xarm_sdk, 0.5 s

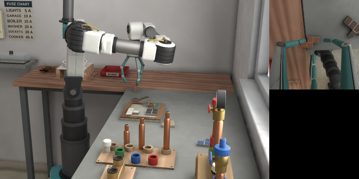R 341 42 53, 0 -1 -100, -78 -62 1, 76, tips 0 -43 200, 39 23 199, -39 22 200. Base. Camera -22 -1926 645, 17 94 -30, 98 -18 0
arm.set_servo_cartesian([341.5, 41.6, 52.7, 179.5, -0.1, -51.6])
arm.set_gripper_position(367)
arm.move_thumb(0.0, -42.6, 199.6)
arm.move_index(39.0, 22.6, 199.5)
arm.move_middle(-38.7, 22.5, 199.8)
base.move(0.0, 0.0, 0.0)

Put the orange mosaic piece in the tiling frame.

arm.set_servo_cartesian([344.8, 57.4, 34.0, 180.0, -0.1, -55.9])
arm.set_gripper_position(368)
arm.move_thumb(0.0, -42.4, 200.0)
arm.move_index(38.9, 23.4, 200.1)
arm.move_middle(-38.8, 22.4, 199.7)
base.move(0.0, -0.1, 0.0)
